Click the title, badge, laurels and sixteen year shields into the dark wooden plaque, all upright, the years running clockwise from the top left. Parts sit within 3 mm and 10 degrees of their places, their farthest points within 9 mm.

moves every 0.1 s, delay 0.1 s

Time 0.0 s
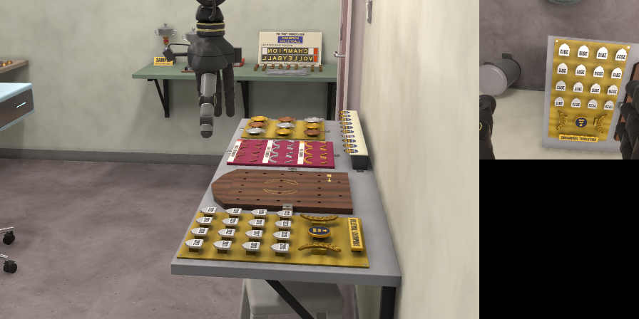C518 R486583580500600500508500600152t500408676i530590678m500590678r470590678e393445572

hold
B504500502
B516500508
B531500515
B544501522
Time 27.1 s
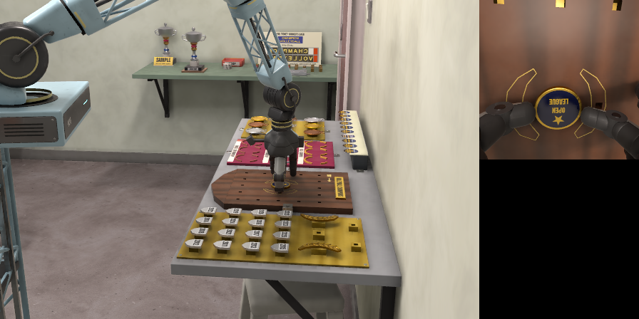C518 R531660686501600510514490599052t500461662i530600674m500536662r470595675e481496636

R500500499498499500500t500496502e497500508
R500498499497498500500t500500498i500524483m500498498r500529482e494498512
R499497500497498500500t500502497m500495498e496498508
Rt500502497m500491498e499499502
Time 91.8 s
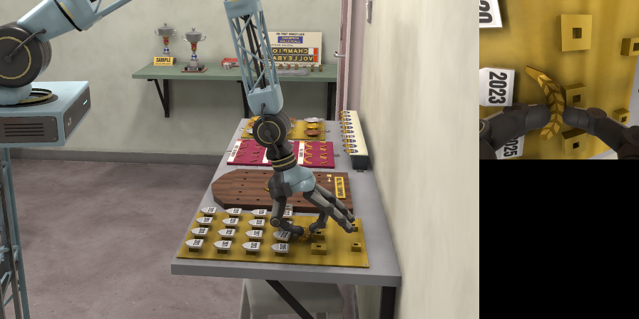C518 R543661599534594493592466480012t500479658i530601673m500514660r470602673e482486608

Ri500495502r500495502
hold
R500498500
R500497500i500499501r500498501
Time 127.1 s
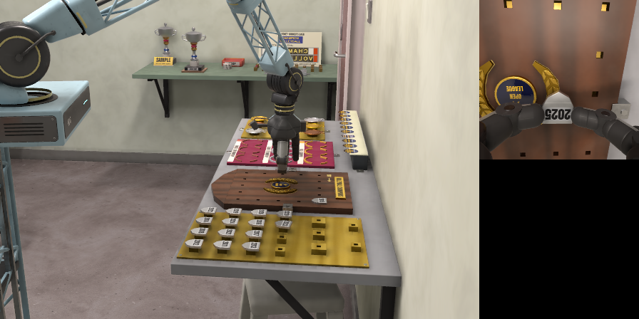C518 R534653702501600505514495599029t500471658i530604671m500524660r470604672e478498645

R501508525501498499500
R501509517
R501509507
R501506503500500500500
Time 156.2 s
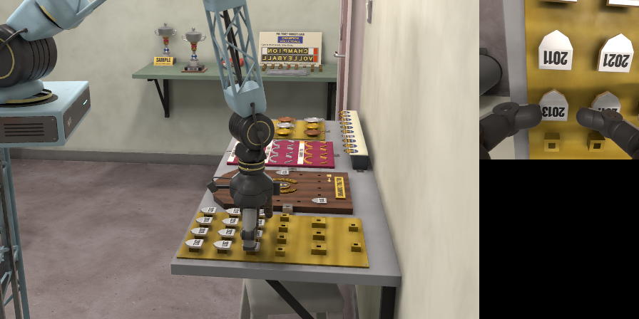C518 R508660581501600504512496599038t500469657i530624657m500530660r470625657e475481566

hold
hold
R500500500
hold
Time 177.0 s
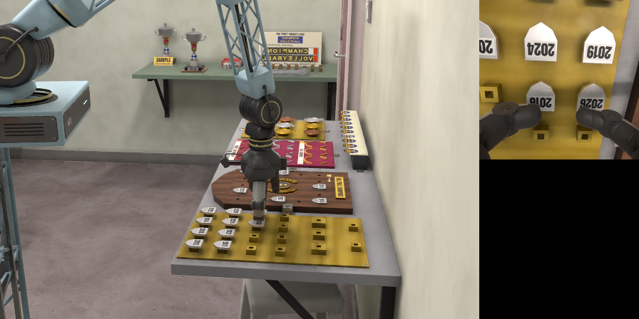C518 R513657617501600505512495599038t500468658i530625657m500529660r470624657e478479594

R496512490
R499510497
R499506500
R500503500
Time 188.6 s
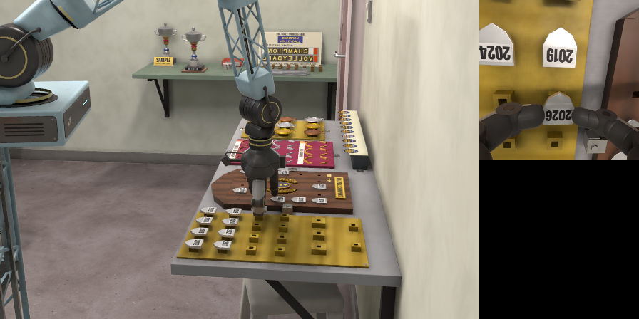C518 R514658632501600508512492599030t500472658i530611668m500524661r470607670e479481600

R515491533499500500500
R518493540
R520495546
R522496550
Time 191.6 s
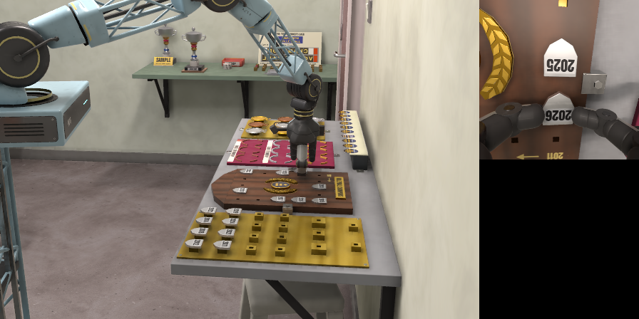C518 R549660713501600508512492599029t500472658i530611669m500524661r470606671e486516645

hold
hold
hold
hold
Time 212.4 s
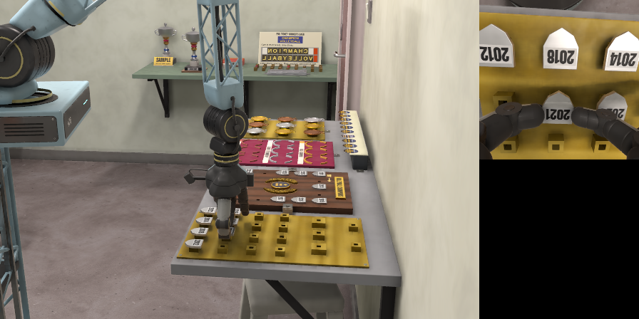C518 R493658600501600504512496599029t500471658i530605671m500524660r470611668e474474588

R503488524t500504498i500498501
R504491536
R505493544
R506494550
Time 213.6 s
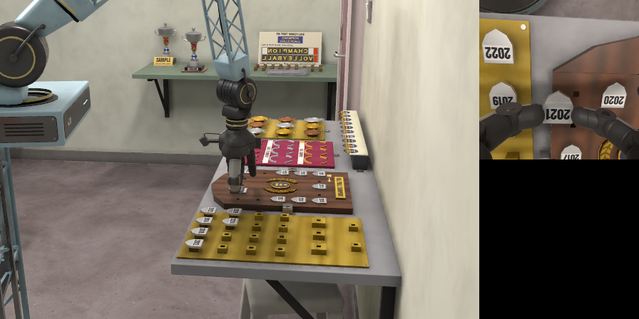C518 R499652659501600505512495599029t500472658i530602673m500524661r470612668e470475628

R506504552502500500500
R506504547
R505505540
R503507532
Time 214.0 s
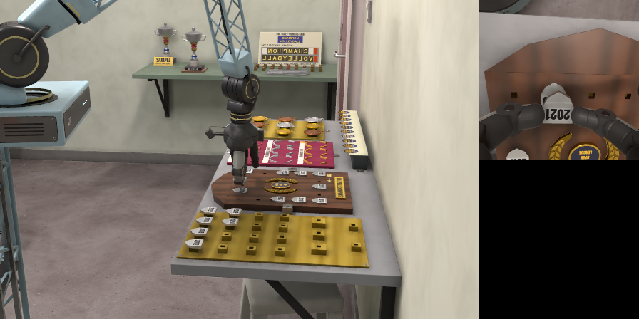C518 R501653678500600507513493599029t500472658i530602673m500524661r470612668e470479636

R502509523
R502510513501500499500
R501508505
R500505500
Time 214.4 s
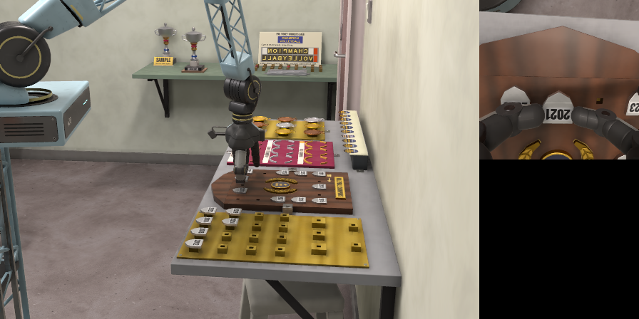C518 R502657689501600507513493599029t500472658i530602673m500524661r470612668e471485644

hold
R500501500
hold
hold
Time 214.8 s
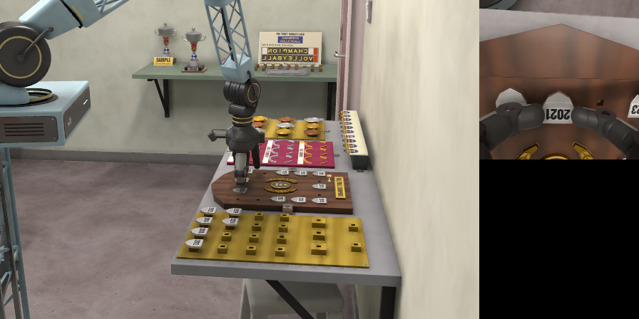C518 R502659689501600508512492599029t500472658i530602673m500524661r470612668e471485644

R500499500499500500500
R500500500498499500500
R500502501498499500500
R500504500
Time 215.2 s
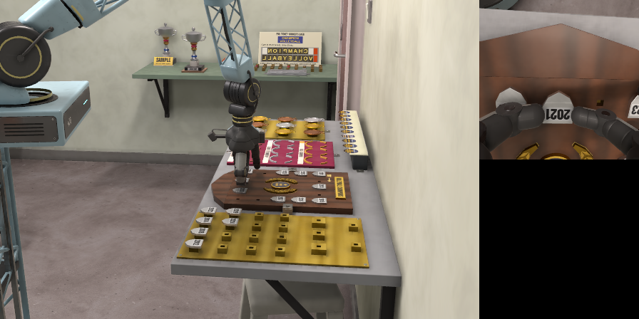C518 R502658689501600506512494599029t500472658i530602673m500524661r470612668e471485645

R501504499
R501503499
hold
R500501500
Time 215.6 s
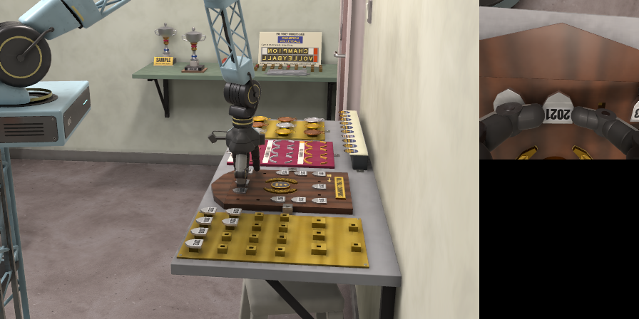C518 R502660689501600506511494599029t500472658i530602672m500524661r470612668e471486646

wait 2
R500501500t500502500i500500501m500497499
Rt500499500i500501500m500499500
Ri500499500m500501500
Ri500501499
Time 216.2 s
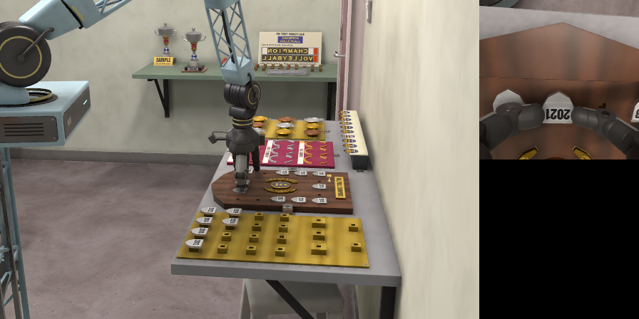C518 R502660689501600506512494599029t500471658i530604672m500524661r470612668e471487646

Rt500498500i500500499m500502500
Rt500498500i500499501m500502500
Ri500498501m500502500
Rt500499500
Rt500501500m500501500
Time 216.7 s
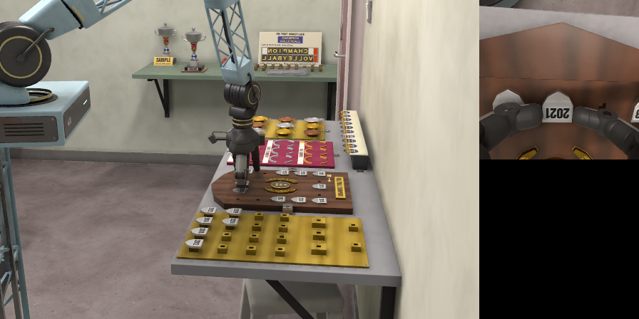C518 R502660689501600506512494599033t500469658i530604671m500526661r470612668e471487646

Rt500501500i500497501
hold
R499499499500500500500i500497502
R498498499t500504500i500520486m500495499r500513489
Rt500507500i500521486m500494499
R499498500t500510500i500519487m500494499
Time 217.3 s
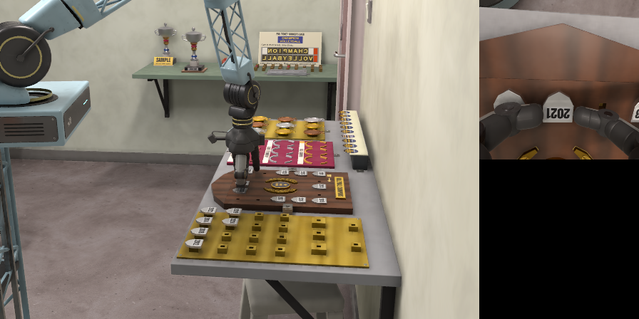C518 R502660689501600506512494599030t500472658i530612666m500525661r470616664e471486646

R500498500t500504500m500494500
Rt500502500m500495500
R500500500t500502500
R500502500
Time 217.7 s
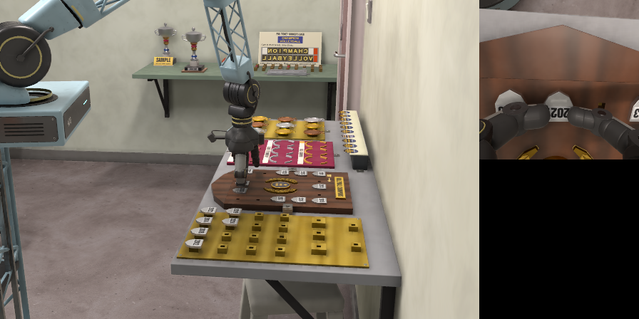C518 R502659689501600506512494599017t500478658i530624658m500518660r470621660e471486646

R500504500t500499500
R500505500t500499499i500500499m500498499r500502498
R500507500i500499500
R500511499m500499500r500501499
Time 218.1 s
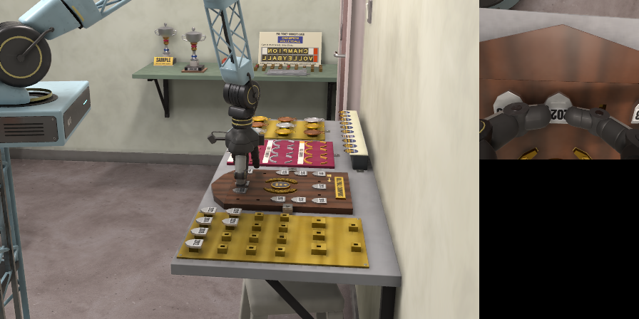C518 R502660689501600506512494599015t500478657i530622660m500516660r470621660e471487646

R500514499t500500501i500502498
R500516500
R500518500
R500519500
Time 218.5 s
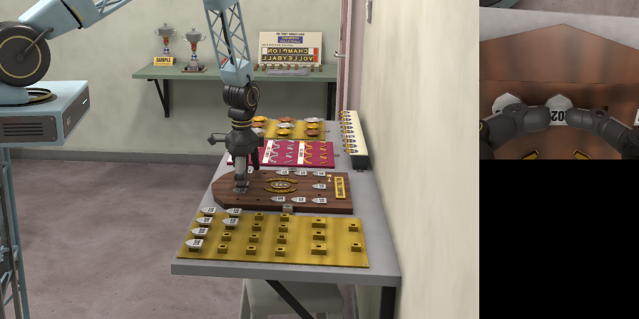C518 R502662689501600506512494599015t500479654i530618663m500517657r470620661e471488647

hold
hold
R500515500t500498505i500503497m500500503r500504497
R500512501t500495505m500505504r500505496
R500504501t500492504i500503497m500510503
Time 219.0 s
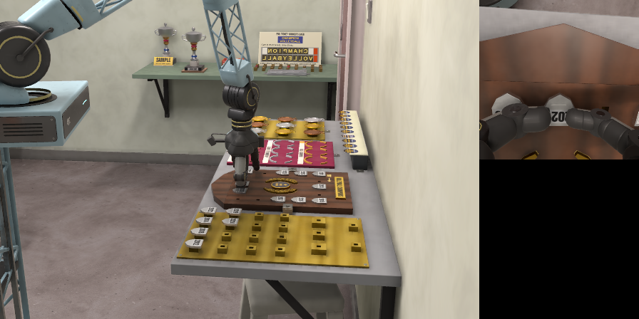C518 R502662689501600506512494599015t500479653i530617664m500517657r470622659e471488647

R500495499t500491504m500512503
R499488489t500489505m500514504r500502498
R497484477t500491503m500508502
R496486465t500496501i500506495m500502500
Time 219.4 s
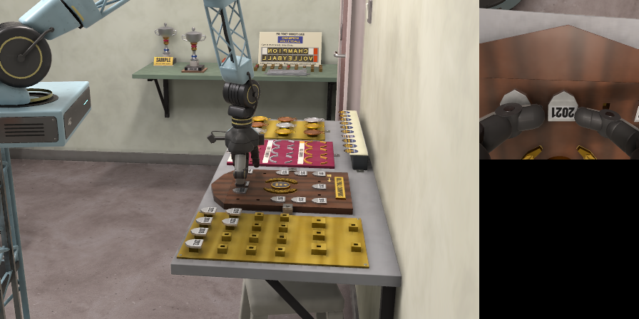C518 R502658684501600506512494599038t500469658i530615665m500530661r470623659e470483643

R495491456t500499500
R494494448
R494496444499500501500i500505496m500499500
R494498443i500505496
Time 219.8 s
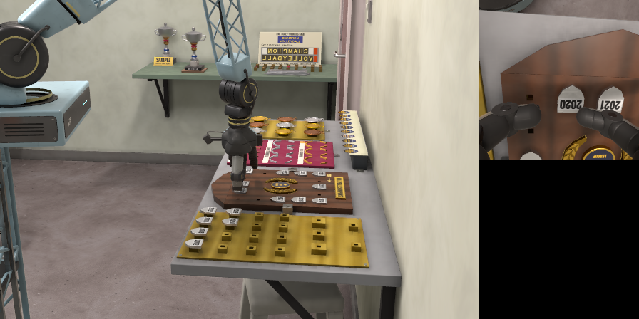C518 R500654664501600506511494599039t500468658i530618663m500530660r470623659e471477630

R494500444499500500500i500505496
R493501443i500505496
R493501444
R494503446499500501500
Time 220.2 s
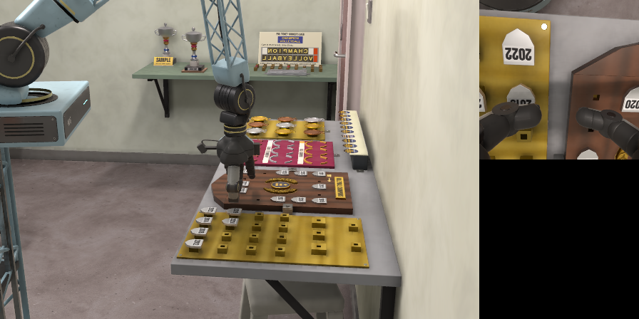C518 R497655640501600505511495599038t500468658i530623658m500529660r470623659e473474616

R495504450
R495506457i500502498
R496507464
R497509474499500500500
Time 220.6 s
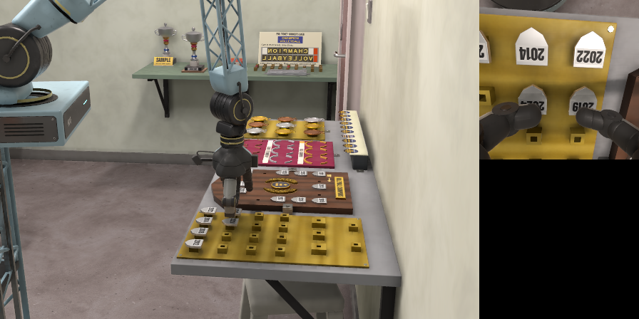C518 R496657621501600505511495599038t500468658i530623659m500529660r470623659e475475603

R498511483
R499510492i500503497
R500508497
hold
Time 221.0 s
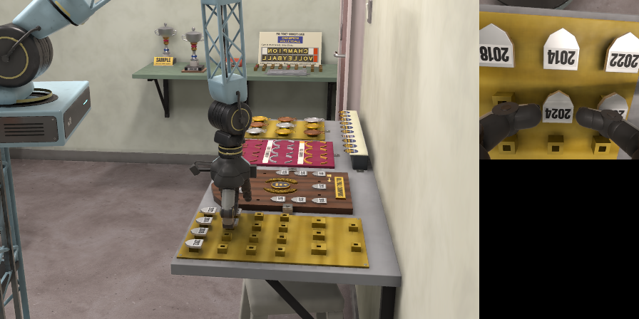C518 R495661616501600504511496599038t500468658i530623659m500529660r470623659e477478603

hold
hold
hold
Rt500504500i500502498m500497500r500502498
Rt500505500m500495500
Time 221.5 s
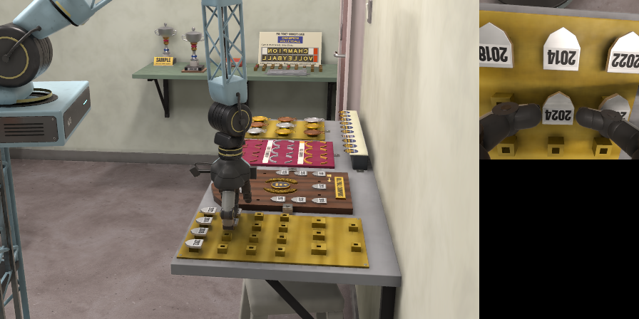C518 R495661616501600504511496599037t500469658i530622659m500529660r470623659e477478603

Rt500505500m500495500
Rt500504500m500495500
Rt500498500m500499500
Rt500500499i500501499m500496498r500501499
Rt500501499i500497502m500495498r500497503
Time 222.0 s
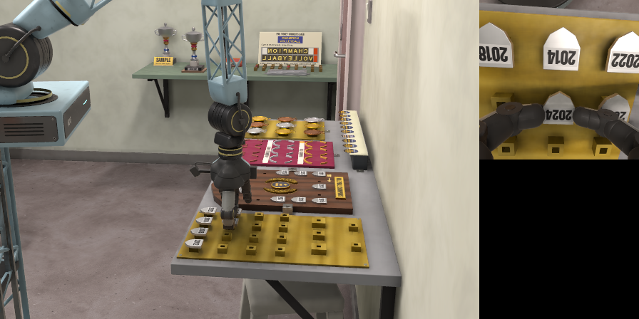C518 R495661616501600504511496599031t500471658i530621660m500525660r470622660e477478603

Rt500503499i500495504m500495498r500494505
Ri500495504r500493505
Ri500498502r500494504
R500500500r500495504
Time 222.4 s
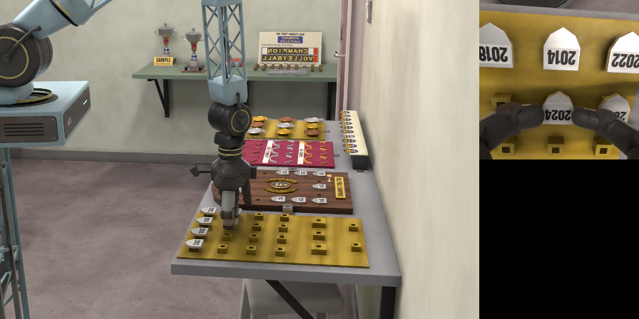C518 R495661616501600504511496599030t500471658i530613667m500524660r470615665e477478603

R500499500i500499500r500493505
R500497500
R500495500t500503499i500498501r500498501
R500491502i500495503r500499500
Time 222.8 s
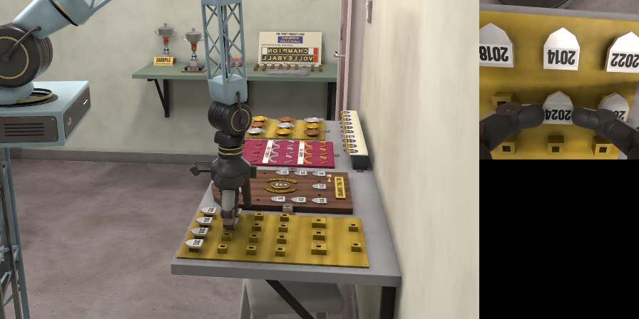C518 R495660616501600504511496599029t500471658i530611668m500524660r470608670e477478603

R501486505i500493504r500499500
R504485513r500497502
R506488524i500495503r500495503
R510492535
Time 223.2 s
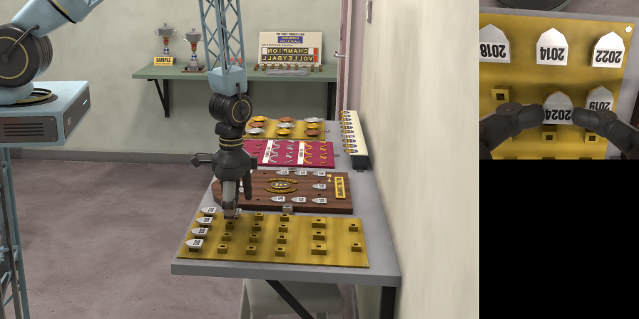C518 R496655622501600504511496599029t500472658i530604671m500524660r470606671e473473604

R512493544
R513494550
R514495553
R515497555
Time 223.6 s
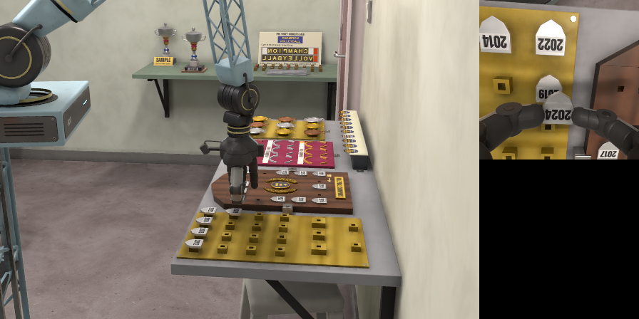C518 R501652639501600504512496599029t500472658i530603673m500524660r470603672e473473612

R515498556501500500500
R515499556
R515499556e499511533
R515499556e498512534
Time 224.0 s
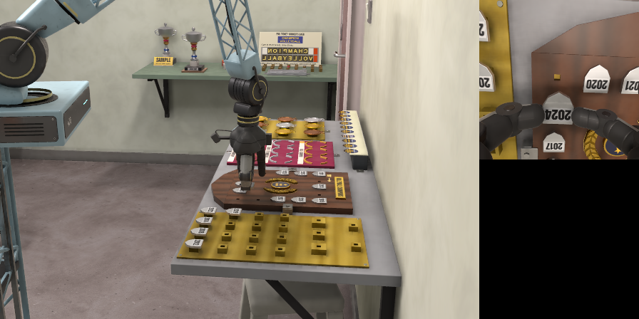C518 R507652663500600504512496599029t500472658i530603673m500524660r470603672e473477624

R514500556e499514531
R515501555e501516528
R515502555
R514503554
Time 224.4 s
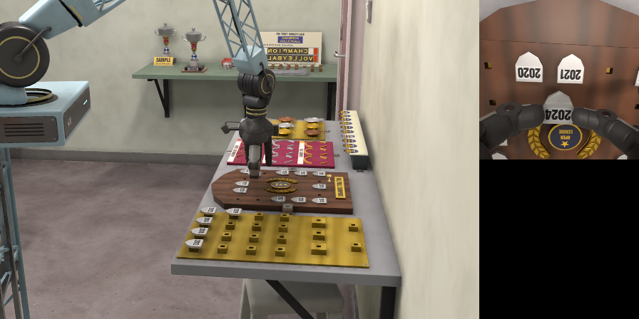C518 R513652686500600504512496599029t500472658i530603673m500524660r470603672e472483638

R513504552
R512504546
R510505540
R509506531501500499500
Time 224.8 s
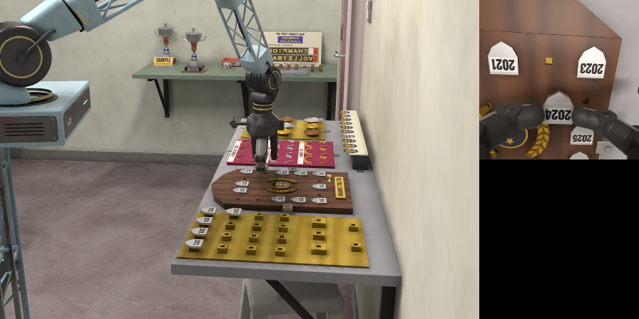C518 R518654709500600504512496599029t500472658i530603673m500524660r470603672e473494651

R506508523
R504510513
R502508506
R500506500
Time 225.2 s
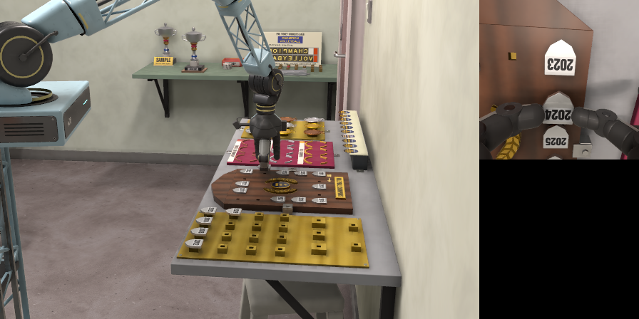C518 R520657716500600504511496599029t500472658i530603673m500524660r470603672e473499655

R500502499
hold
hold
hold
R500500499
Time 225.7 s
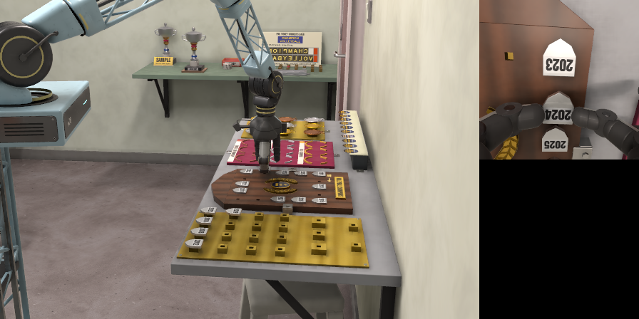C518 R520658716501600505511495599029t500472658i530603673m500524660r470603672e474500655

R500501498
R500502498
R500503499
R500504500
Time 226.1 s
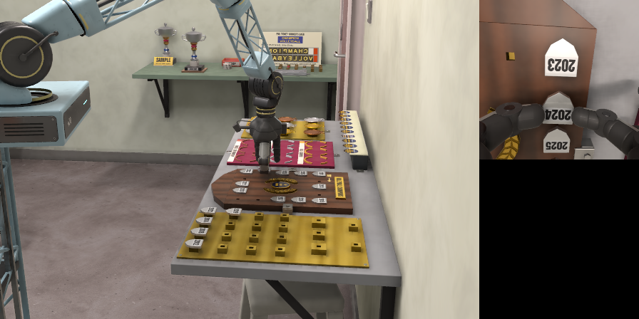C518 R520659716501600505511495599029t500472658i530603673m500524660r470603672e474500655

R499504501
R499502500
hold
hold
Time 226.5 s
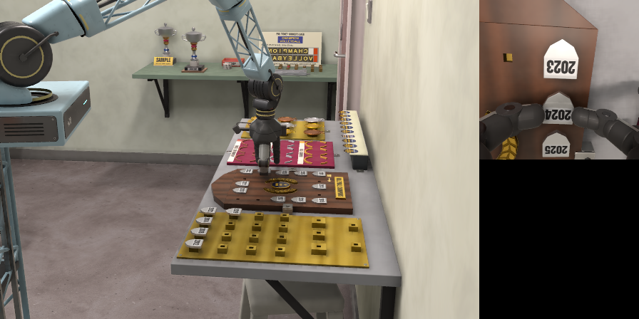C518 R520660716501600505511495599029t500472658i530603673m500524660r470603672e474501656

hold
R500500500t500502499m500498500
Rt500499500m500499500
Rm500501500
hold
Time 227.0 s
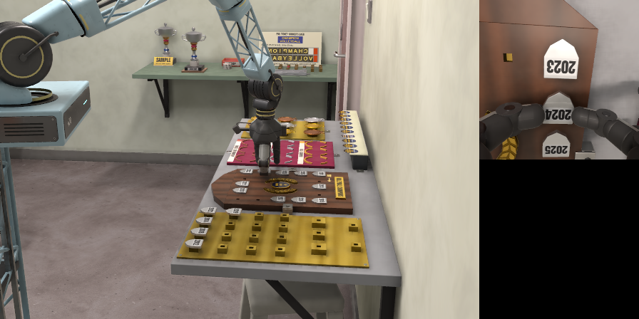C518 R520660716501600505511495599029t500472658i530603673m500524660r470603672e474501656

Rt500498500i500501499m500503500r500501499
Ri500511493m500503500r500511493
Ri500516489m500503500r500516489
Ri500516489r500516489
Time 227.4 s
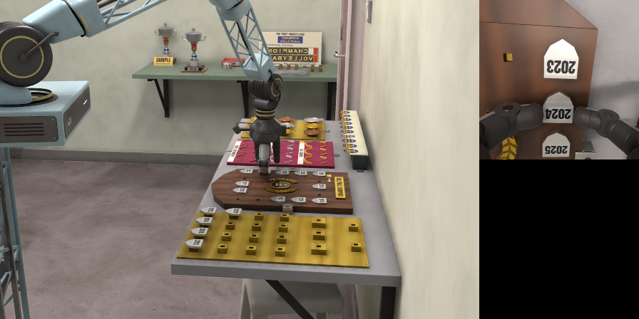C518 R520660716501600505511495599033t500470658i530608670m500527660r470608669e474501656

Ri500512491r500512491
R499498500501500500500i500508494r500507494
R499497500t500505500i500505496m500496500r500504496
Rt500508500m500493500
